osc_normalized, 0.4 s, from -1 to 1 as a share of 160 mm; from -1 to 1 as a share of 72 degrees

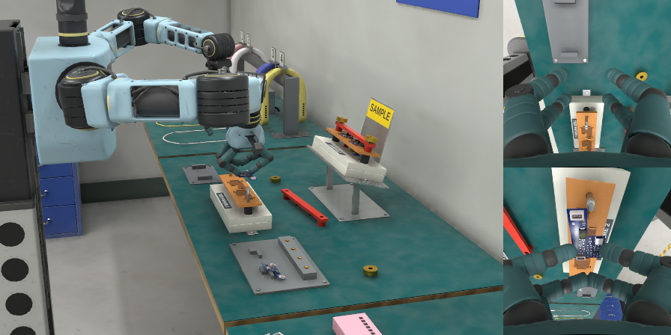R 410 -49 916, -3 24 -97, -99 -12 0, 21, tips 19 -17 109, 19 20 109, -19 6 107, -19 -6 107. L 411 235 950, 0 0 -100, 100 0 0, 42, tips 19 29 131, 19 -29 131, -19 -29 131, -19 29 131. Base. Camera 81 -1548 1436, 22 92 -31, 97 -23 0

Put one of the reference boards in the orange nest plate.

[0.002, 0.065, -0.187, 0.000, 0.002, -0.048, 0.89, 0.000, 0.000, 0.000, 0.000, 0.000, 0.000, 0.000, 0.000, 0.000, 0.000, 0.000, 0.000, 0.000, 0.000, 0.000, 0.000, 0.000, 0.000, 0.24, 0.000, 0.000, 0.000, 0.000, 0.000, 0.000, 0.000, 0.000, 0.000, 0.000, 0.000, 0.000, 0.000, 0.000, 0.000]
